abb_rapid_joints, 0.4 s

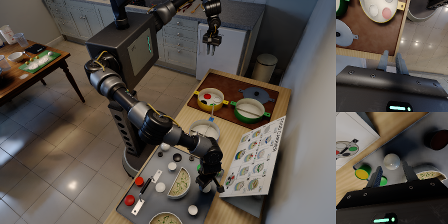R joints 84 26 -124 53 -57 17 -33, 626 -371 67, -1 0 -100, -41 -91 0, 56. L joints 124 60 -123 128 -78 11 -125, 403 395 293, 0 0 -100, -99 15 0, 22. Torso joints 880. Base. Camera 669 -748 1013, -33 58 -75, 91 42 -7
T_ROB_R: MoveAbsJ [84.2,26.2,-123.9,53.0,-56.9,16.8,-32.7], vmax, fine, tool0;
T_ROB_R: g_MoveTo 55.6;
T_ROB_L: MoveAbsJ [123.7,60.2,-122.7,127.8,-77.9,11.1,-124.8], vmax, fine, tool0;
T_ROB_L: g_MoveTo 21.7;
Set_torso [880.4];
Set_base [0.0,0.0,0.0];

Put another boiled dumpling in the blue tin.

T_ROB_R: MoveAbsJ [83.2,25.6,-124.5,51.7,-55.8,17.2,-32.7], vmax, fine, tool0;
T_ROB_R: g_MoveTo 61.5;
T_ROB_L: MoveAbsJ [123.7,60.1,-122.7,127.7,-77.9,11.1,-124.8], vmax, fine, tool0;
